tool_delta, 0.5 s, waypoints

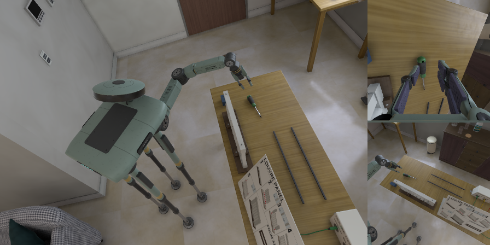R 111 1239 1139, 34 94 -7, 92 -32 21, 43. Base. Camera 2170, -21 79 58, 97 26 0

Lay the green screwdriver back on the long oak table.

R519507459481509508517 B500500500
